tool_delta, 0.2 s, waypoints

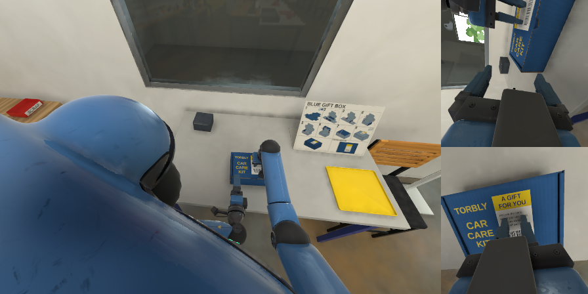R 202 736 444, 2 97 26, 100 0 -6, 27. L 71 706 314, 7 30 95, -2 96 -29, 94. Base. Head 43 53. Camera 833, 0 80 60, 100 0 0

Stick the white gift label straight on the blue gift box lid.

R495501489500500500500 L500500502500500500500 B500500500
